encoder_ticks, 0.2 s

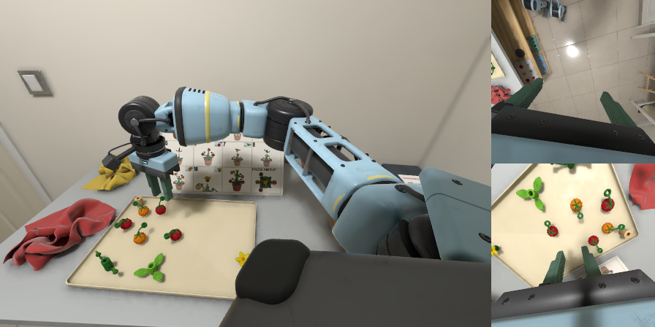R joints 128 50 -93 87 -84 93 -57, 568 -321 118, -1 2 -100, 100 8 0, 32. L joints 19 138 38 90 139 -104 28, 412 339 412, 0 0 -100, 0 100 0, 110. Torso joints 361. Base. Head -60 32. Camera 175 -78 464, 42 -74 -53, -87 -50 0
3508,2617,995,3040,1095,3109,1398,32,2270,3621,2475,3077,3630,865,2369,110,361,0,0,2048,1365,2411

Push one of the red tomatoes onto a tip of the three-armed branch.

3517,2505,958,2956,1068,3093,1324,32,2272,3621,2476,3073,3632,862,2368,110,359,0,0,2048,1365,2411
